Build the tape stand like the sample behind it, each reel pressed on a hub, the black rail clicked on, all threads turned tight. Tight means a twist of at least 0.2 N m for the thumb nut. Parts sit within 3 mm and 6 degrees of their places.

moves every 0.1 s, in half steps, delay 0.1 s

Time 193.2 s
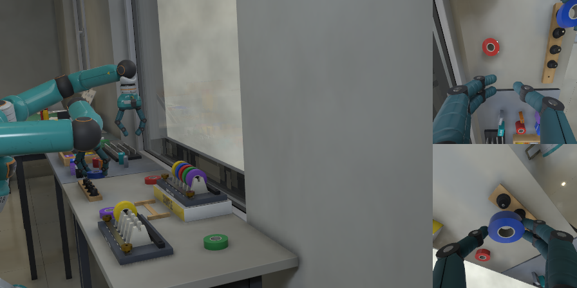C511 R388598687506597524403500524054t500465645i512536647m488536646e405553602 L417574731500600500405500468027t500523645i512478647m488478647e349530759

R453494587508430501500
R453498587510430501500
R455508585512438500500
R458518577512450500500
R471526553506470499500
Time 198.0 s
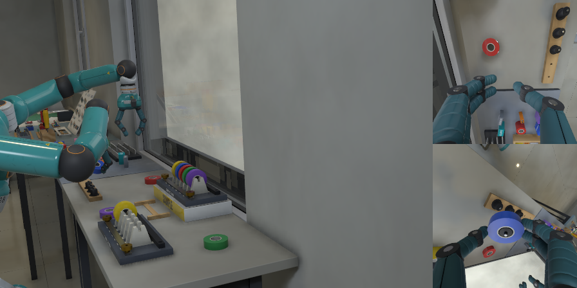C511 R398587661476578558437442552054t500464645i512535646m488536646e407568560 L417574731500600500405500468027t500523645i512478647m488478647e349530759

R542484411502552547500
R542486411500550548500e464504399
R542488411500546550500e459500406
R542490411499544552500e456500416
R542492411499544554500e453498422
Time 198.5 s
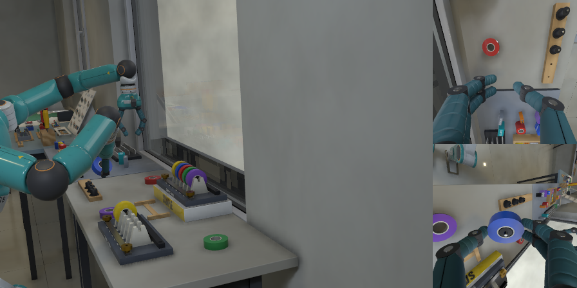C511 R408583638471566569492426567054t500464645i512535646m488536646e396570533 L417574731500600500405500468027t500523645i512478647m488478647e349530759

R542492411499542556500
R542494409497540558500
R542496405497538558500
R545498403496534560500
R547502399496532562500
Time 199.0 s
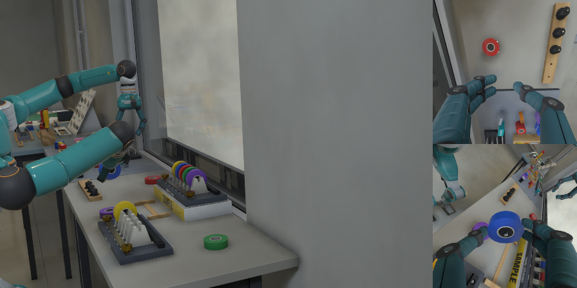C511 R420581612467550580556442559054t500464645i512535646m488536646e384568517 L417574731500600500405500468027t500523645i512478647m488478647e349530759

R547506397494532562500e475486473
R548514395494528560500e484486482
R548522395494524560500
R542534407495520554500
R534544424496516544500
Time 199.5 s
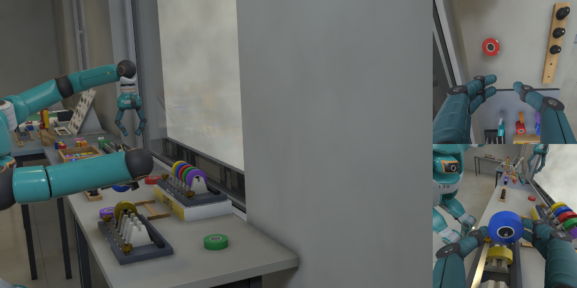C511 R433585584465534587590487542054t500464645i512535646m488536646e381567514 L417574731500600500405500468027t500523645i512478647m488478647e349530759

R520548454497508526500
R506542483
R500524498
R500508500
hold
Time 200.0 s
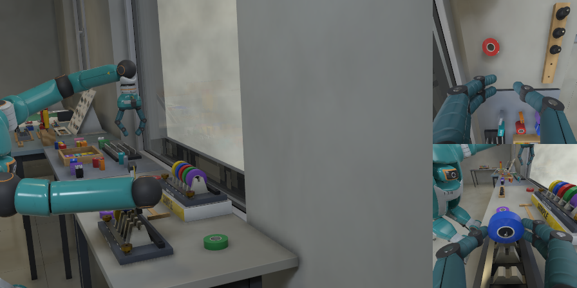C511 R436594578464531588592497538054t500464645i512535646m488536646e382571516 L417574731500600500405500468027t500523645i512478647m488478647e349530759

hold
R500502502t500523494i500483497m500483497
R500506502t500526493i500481496m500481497
R500510502500500502500
R502512502i500480496m500480496
R502510500
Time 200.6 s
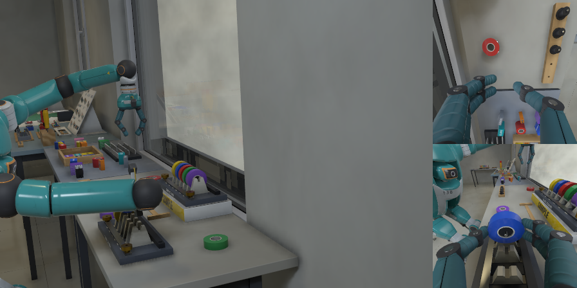C511 R436596578464530588592498538053t500465645i512535646m488536647e383572517 L417574731500600500405500468027t500523645i512478647m488478647e349530759

R500510500
R500510500
R500510498
R500510498
R500510498
